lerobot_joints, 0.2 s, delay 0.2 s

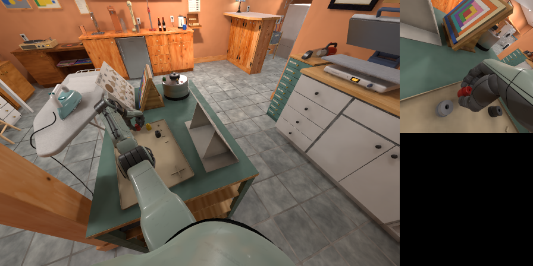R joints -60 64 41 -32 -86 59, 567 637 46, 0 0 -100, 100 -4 0, 23, tips 19 33 148, 31 75 150, 8 75 150, -13 50 70. Torso joints 455. Base. Head 21 45. Camera 106 30 638, 66 25 -71, 36 -93 0
{"j1.pos": -59.7, "j2.pos": 63.6, "j3.pos": 41.4, "j4.pos": -32.2, "j5.pos": -86.3, "j6.pos": 58.6, "grip.pos": 20, "thumb_x.pos": 19.4, "thumb_y.pos": 33.1, "thumb_z.pos": 148.4, "index_x.pos": 30.7, "index_y.pos": 74.6, "index_z.pos": 149.8, "middle_x.pos": 8.2, "middle_y.pos": 75.3, "middle_z.pos": 149.7, "ring_x.pos": -13.3, "ring_y.pos": 49.7, "ring_z.pos": 70.5, "t1.pos": 455.2, "forward.pos": 0.0, "left.pos": 0.0, "turn_left.pos": 0.0, "pan.pos": 21.1, "tilt.pos": 45.1}

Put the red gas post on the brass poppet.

{"j1.pos": -57.9, "j2.pos": 63.9, "j3.pos": 54.3, "j4.pos": -25.5, "j5.pos": -90.3, "j6.pos": 38.9, "grip.pos": 7, "thumb_x.pos": 20.5, "thumb_y.pos": 45.1, "thumb_z.pos": 145.5, "index_x.pos": 29.7, "index_y.pos": 68.6, "index_z.pos": 147.9, "middle_x.pos": 8.2, "middle_y.pos": 68.3, "middle_z.pos": 147.8, "ring_x.pos": -13.3, "ring_y.pos": 51.0, "ring_z.pos": 67.5, "t1.pos": 455.3, "forward.pos": 0.0, "left.pos": 0.0, "turn_left.pos": 0.0, "pan.pos": 21.1, "tilt.pos": 45.1}
